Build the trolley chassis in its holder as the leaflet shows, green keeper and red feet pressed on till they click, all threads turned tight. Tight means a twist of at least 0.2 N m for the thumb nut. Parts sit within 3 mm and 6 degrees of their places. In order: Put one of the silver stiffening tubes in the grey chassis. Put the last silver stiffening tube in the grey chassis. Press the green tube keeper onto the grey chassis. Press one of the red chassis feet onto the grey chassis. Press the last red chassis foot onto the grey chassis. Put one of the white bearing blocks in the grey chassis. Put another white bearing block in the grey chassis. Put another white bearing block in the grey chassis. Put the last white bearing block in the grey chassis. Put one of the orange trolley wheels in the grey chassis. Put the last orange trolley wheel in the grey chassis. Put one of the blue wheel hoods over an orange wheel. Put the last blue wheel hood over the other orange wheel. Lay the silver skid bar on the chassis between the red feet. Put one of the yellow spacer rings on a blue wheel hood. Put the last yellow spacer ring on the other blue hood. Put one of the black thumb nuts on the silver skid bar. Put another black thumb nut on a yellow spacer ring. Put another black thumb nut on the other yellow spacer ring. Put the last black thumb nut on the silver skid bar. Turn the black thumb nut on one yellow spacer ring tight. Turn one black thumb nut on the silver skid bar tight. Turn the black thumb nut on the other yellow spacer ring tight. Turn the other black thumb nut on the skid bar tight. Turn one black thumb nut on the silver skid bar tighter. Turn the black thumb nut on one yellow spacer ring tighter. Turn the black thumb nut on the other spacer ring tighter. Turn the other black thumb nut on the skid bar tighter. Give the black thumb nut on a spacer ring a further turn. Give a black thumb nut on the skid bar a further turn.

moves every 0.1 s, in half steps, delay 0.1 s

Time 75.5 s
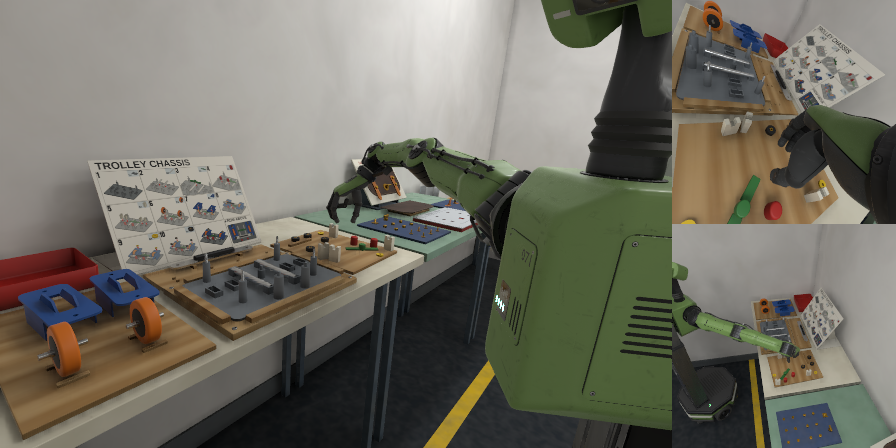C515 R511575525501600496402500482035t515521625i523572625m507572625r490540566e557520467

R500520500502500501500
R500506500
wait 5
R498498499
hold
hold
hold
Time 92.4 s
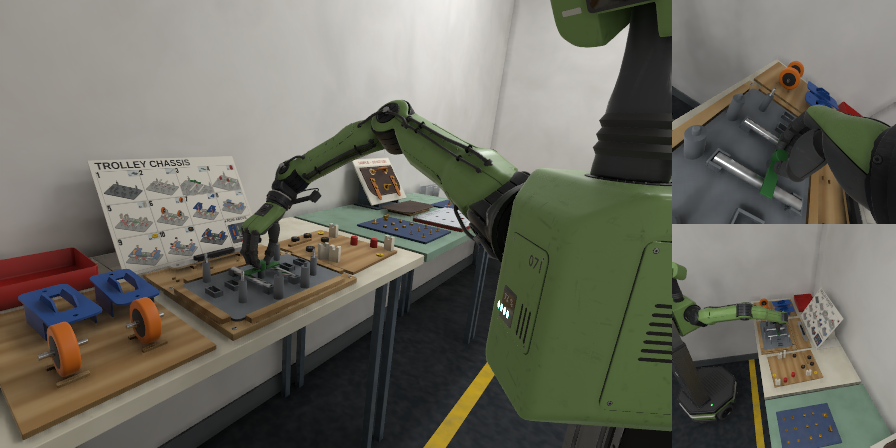C515 R460583457498600498435497424013t515533624i523563625m506561625r489543556e532502455

hold
hold
R502514501496502500500
R503506499
R502498501496500500500
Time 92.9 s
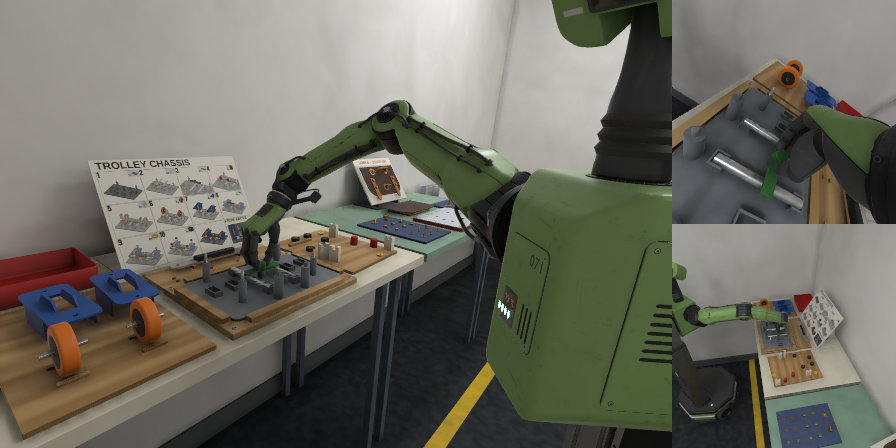C515 R460583457499600497434496425013t514533624i523563625m506561625r489543556e533502456

R502492501496500498500
R502492501
R500492500
hold
hold
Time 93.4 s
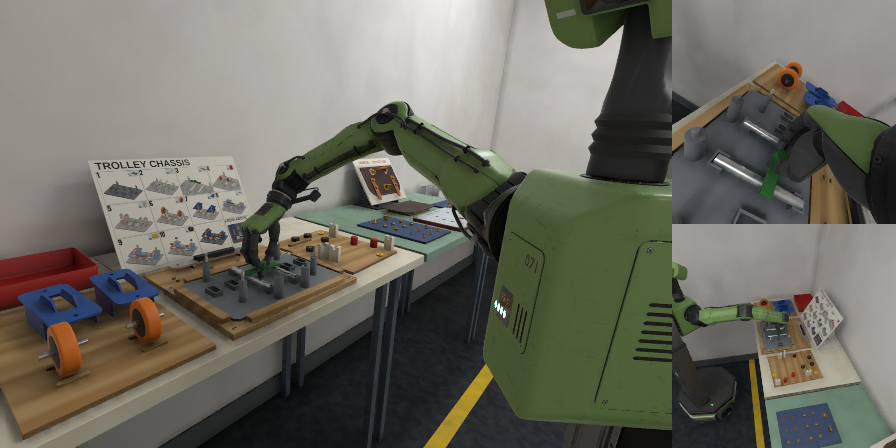C515 R461582457500600495434496425014t515534624i523563625m506561625r489543556e533502456

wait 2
R501500498t501510497i500496498m500495498
R501502498t499500500i500499500m500499500
R500498500t500499500i500502500m500501500
R500488500t500497500i499503500m500503500
R495462506498500504500t500497500i500504500m500504500
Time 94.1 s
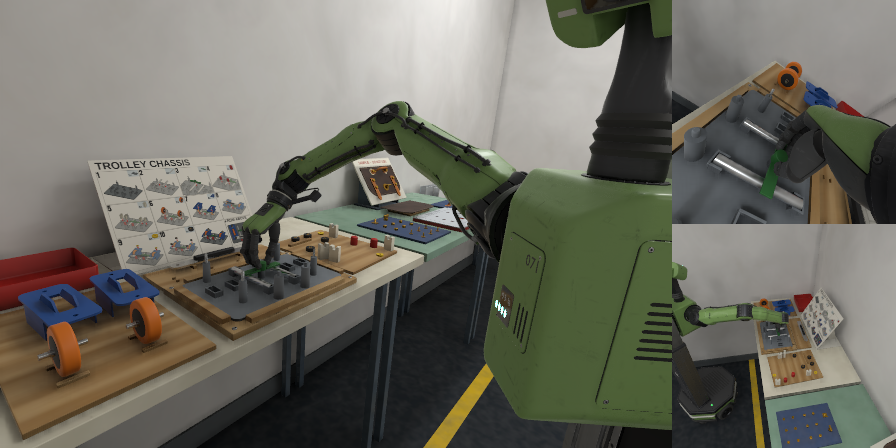C515 R460581457499600495434496425018t514531624i523566625m506563625r489543556e533502456

R490438515496502509500t501493500i500506500m500507500r500499502
R478436536499514520500t501493500i500504500r501498506
R465448557504526529500i500502500r501497507
R458468571508536533500r500498506
R458486575512542535500m501501500r500500504
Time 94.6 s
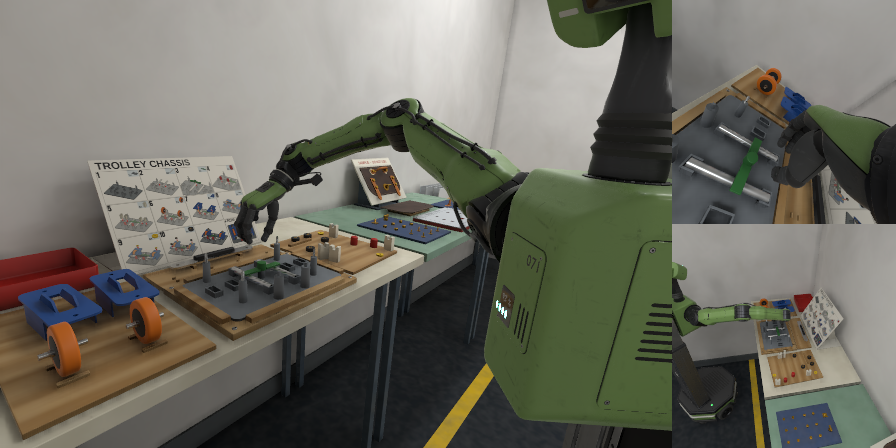C515 R454568467482598497427484434031t515524624i523571625m506570625r490540562e540501458

R460492576512544535500r500500503
R465492576514546534500
R469494576516548530500
R478492576518548527500
R488496574519548525500
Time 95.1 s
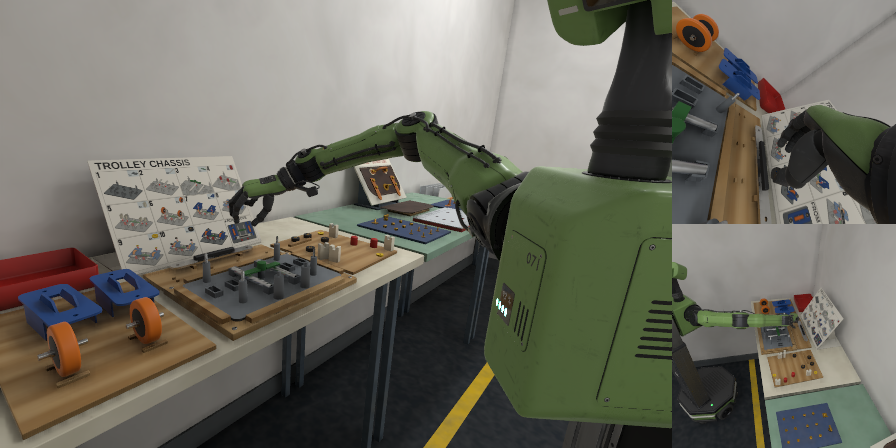C515 R443564492456586526412465470032t515523624i523571625m507571625r490540566e548507463

R496496572520550523500
R508496569522552520500
R519496565523552516500
R532494562524552514500
R542494559522552513500
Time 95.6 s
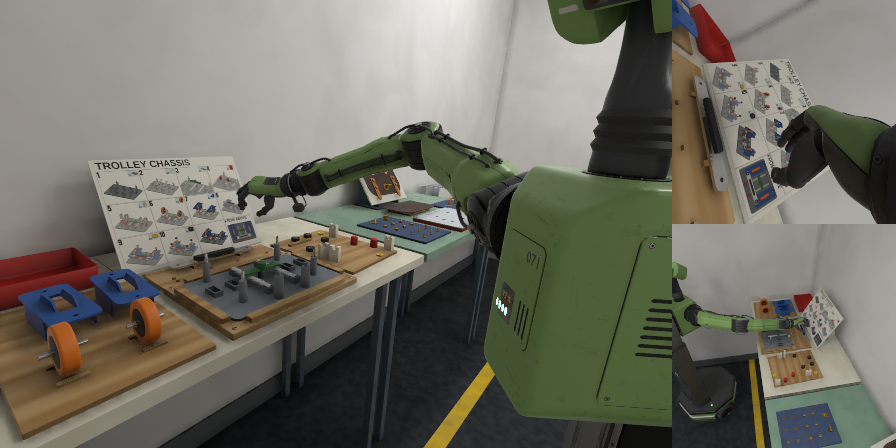C515 R446562510462572559412453501032t515523624i523571625m507571625r490540566e551511465

R556492554522552513500
R566490552520552514500
R576488549513552520500
R581490544506552523500
R581494540497548528500
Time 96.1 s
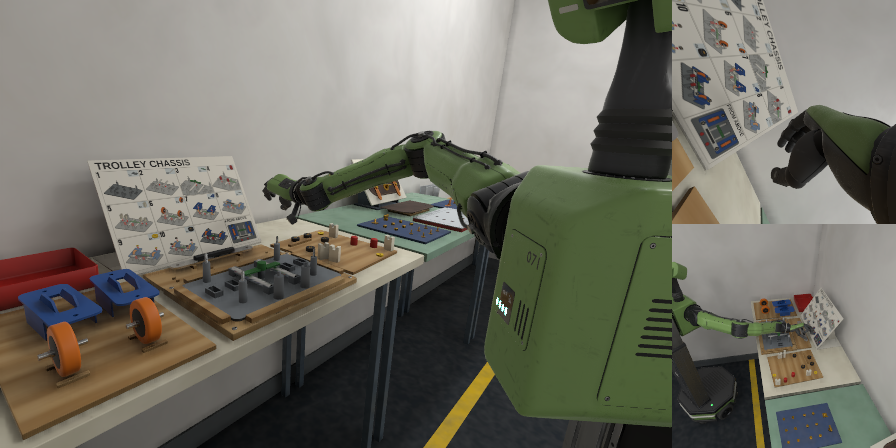C515 R464559526488557581429438533032t515523624i523571625m507571625r490540566e556519466

R577496538490546533500
R571500533485544535500
R564502529483544534500
R558506527484544532500
R555506525482544531500
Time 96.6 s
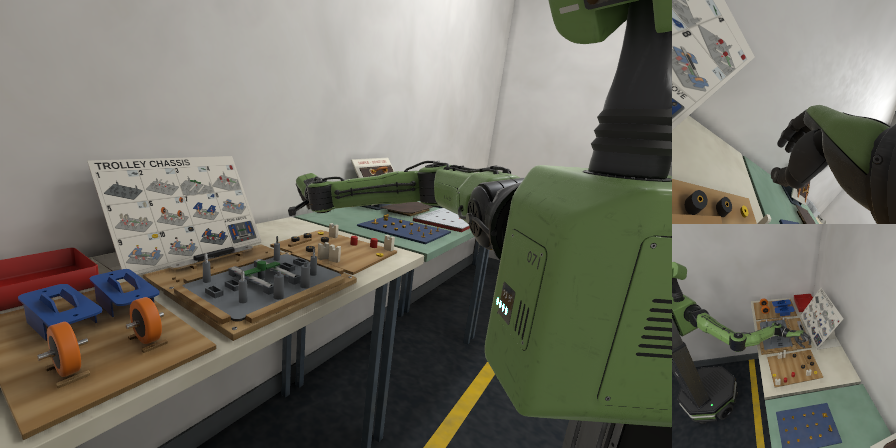C515 R484560535504566575472428564032t515523624i523571625m507571625r490540566e562538467

R553506524480544531500
R552506521480544528500
R551508519479544525500
R551508514476546526500
R550508511472546524500
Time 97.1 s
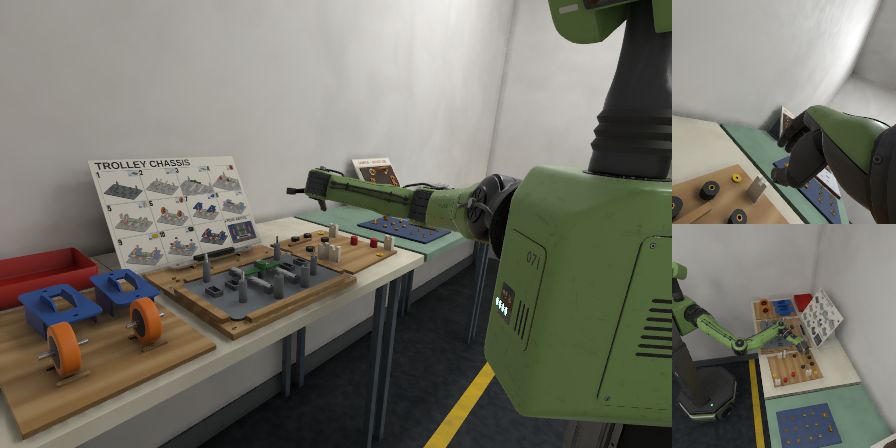C515 R498562540511581557521442579032t515523624i523571625m507571625r490540566e555549465

R549508509471544522500
R550508507471542522500
R551508505470542521500
R552508499467540522500
R553512497467538522500
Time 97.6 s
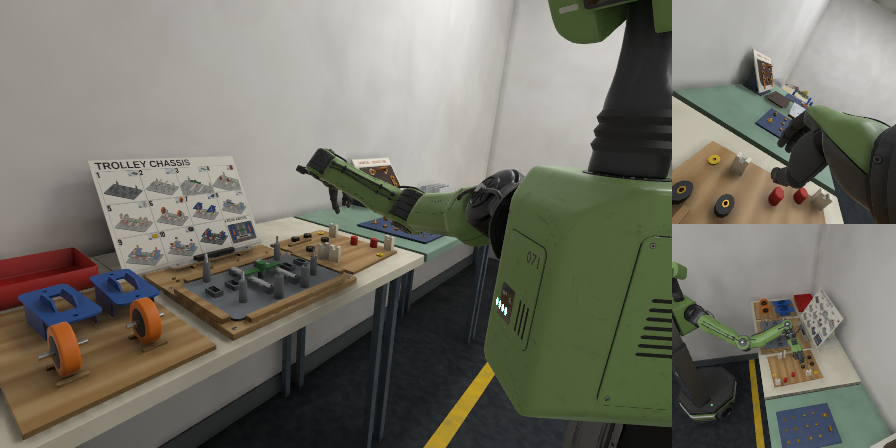C515 R512565541509596526563474573032t515523624i523571625m507571625r490540566e545547463

R549526495469536518500
R541542494472532515500
R523548494482520509500
R509546495493510501500e491508496
R503528499
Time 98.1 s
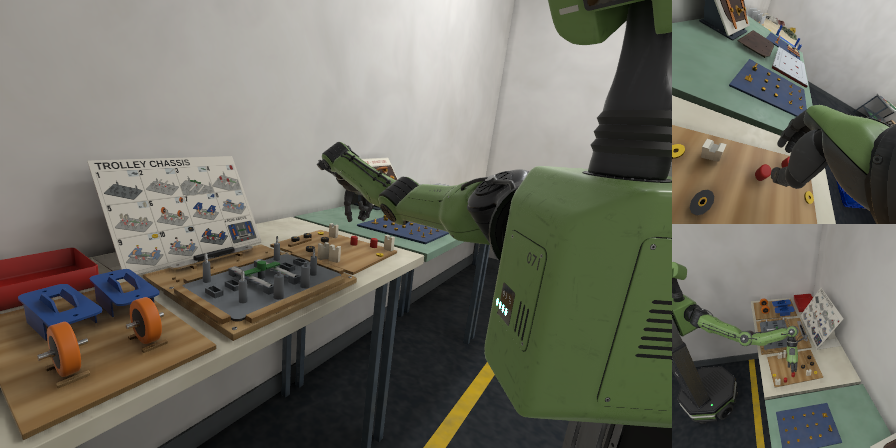C515 R521575539499600501583501556032t515523624i523571625m507571625r490540566e541544463

hold
R501500498500500500500
hold
hold
R498520499500502500500t500497500i500502500m500502500
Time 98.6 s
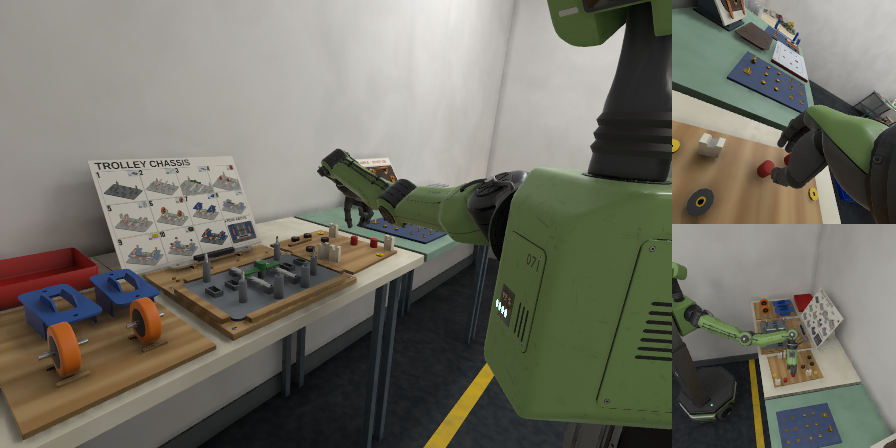C515 R521578539499600501583500555032t515523624i523571625m507571625r490540566e540544463

R496540498498504499500
R496544498
R497540501500504500500
R500530500
R501522498
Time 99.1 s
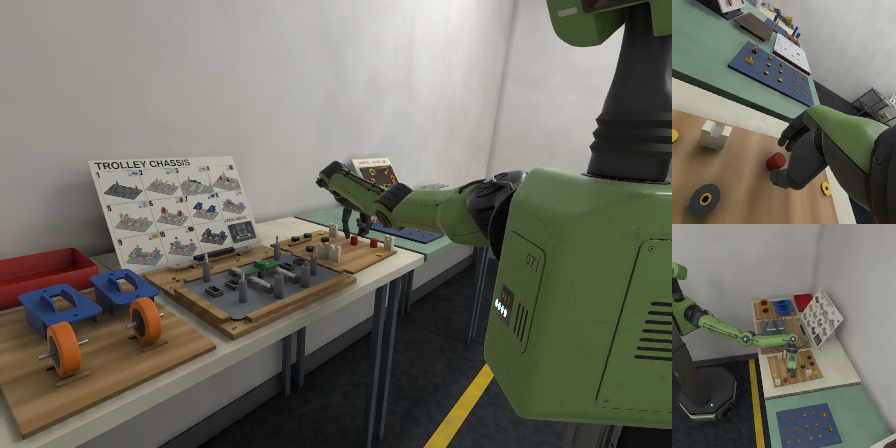C515 R521588539500600500585500553037t515521624i523573625m507573625r490540566e538546461

R498512499500500500500
hold
hold
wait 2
Rt500505501i500495500m500494500
hold
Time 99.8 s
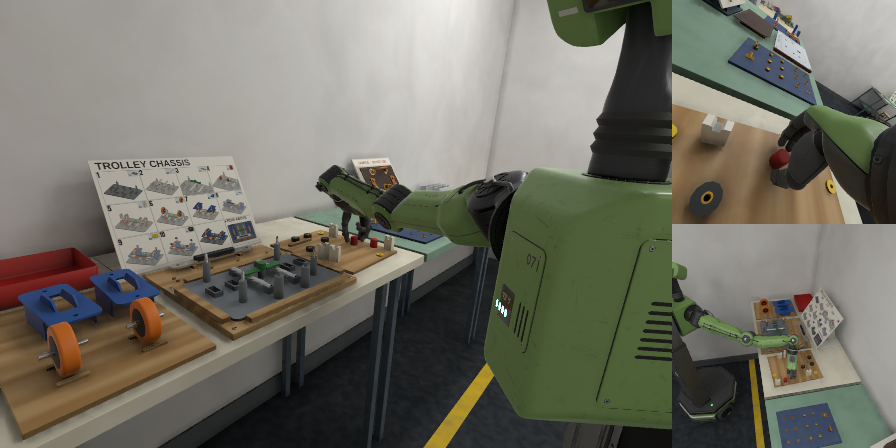C515 R520590538500600500585500553035t515521624i523572625m507571626r490540566e538547461

Rt500505500i500495500m500494500
Rt500506500i500495500m500494500
Rt500505500i500495500m500494500
Rt500505500i500495500m500494500
Rt500500499i500495500m500499500
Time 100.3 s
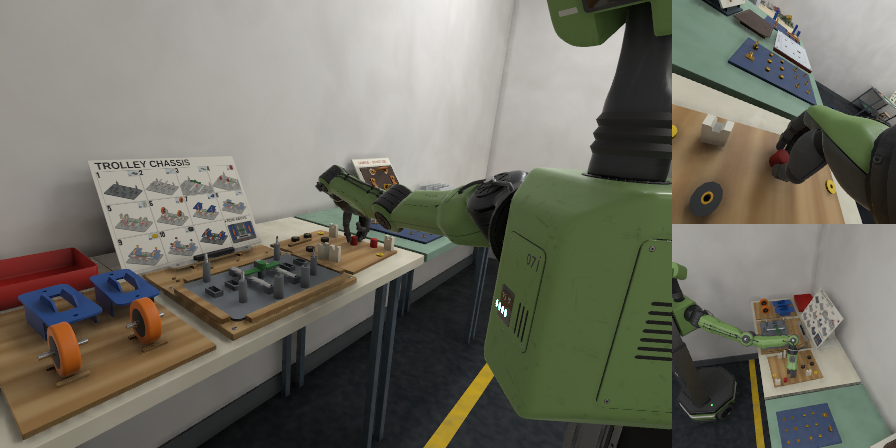C515 R520590538500600500585500553019t515529625i524563625m507563626r490540566e538547461

Ri500495500
Rt500508498i500498499m499495498
Rt501516496i499497498m499492497r500500497
Rt501513498i499498499m500494498
Rt501513497i499495498r500500497
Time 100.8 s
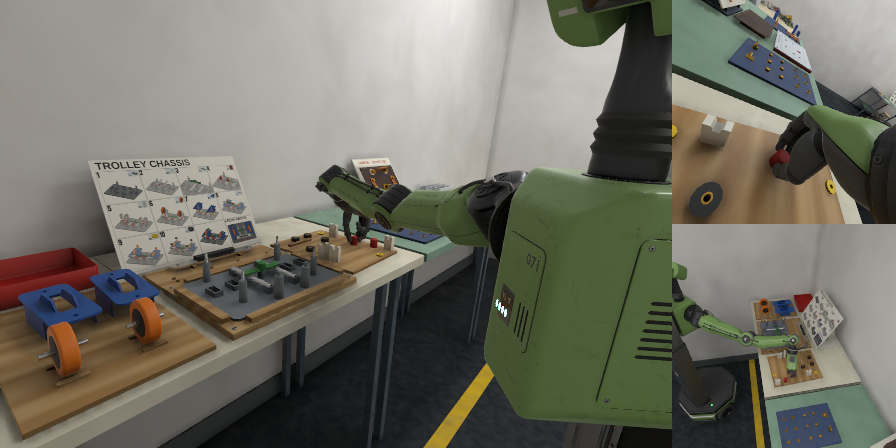C515 R520590538500600500585500553017t515530624i524563625m506562626r490540563e538547461

R500486500m500493497r500500497
R500464500i499494498
R500438500502498501500r500500497e512484508
R501418498503494504500r500501497e517488511
R489414495509486500500t502514496m499492497
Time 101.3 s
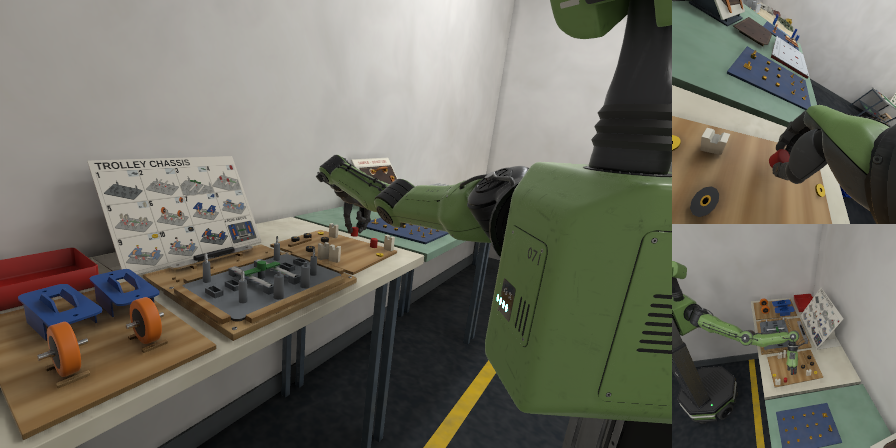C515 R520575539498600502583500556016t515530624i524562625m507561626r490541559e540544463

R471418490519476489500t502515495i499493498r500501498
R453442481527470482500t502517495m499491496r500501498
R444470477530466479500t501517495i499492498m500490496
R442488473530464479500r500501499
R444494470529462481500r500501499
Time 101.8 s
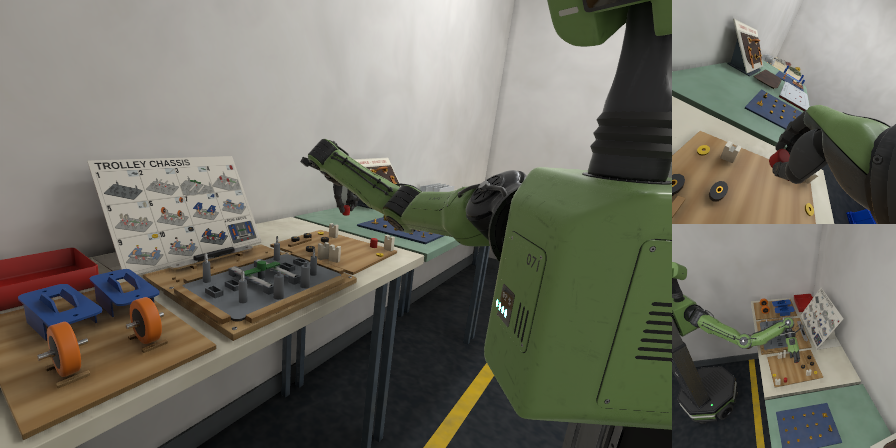C515 R509564535510596527563473573016t515531624i524562625m506561626r490542556e546549463

R447494467529462483500
R451494464527460482500
R452492463526458484500
R451492460526458484500
R452494456523458485500
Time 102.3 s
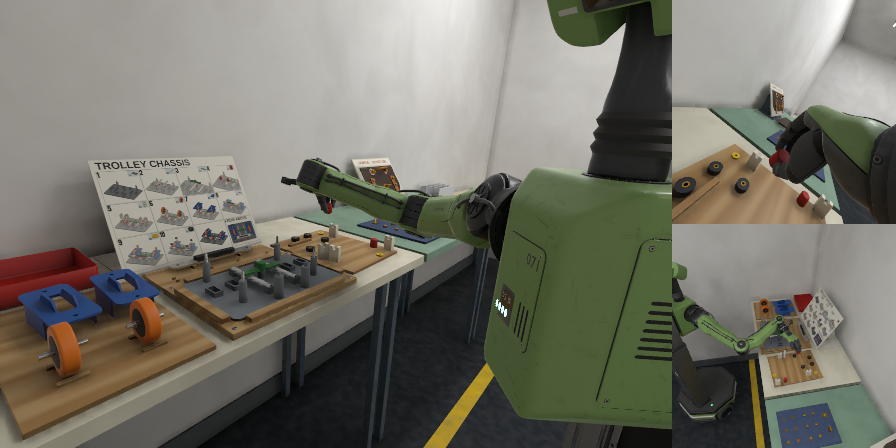C515 R494561525509582557522442579016t515530624i524562625m506561626r490543556e556551464

R451494454521456484500
R452494452520456481500
R453494450520456481500
R451494447519456480500
R450494444517456479500
